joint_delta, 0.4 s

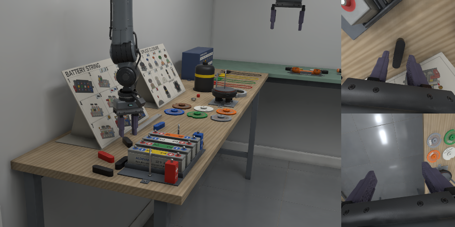R joints 118 -3 -123 119 -47 10 -153, 320 19 423, 0 0 -100, 0 100 0, 94. L joints -41 65 -60 81 13 -10 120, -110 494 49, 0 0 -100, -71 70 0, 38. Torso joints 766. Base. Camera -1301 -91 516, 90 32 -29, 34 -94 3

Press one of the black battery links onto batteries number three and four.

L535444505417471530489462 B500500500
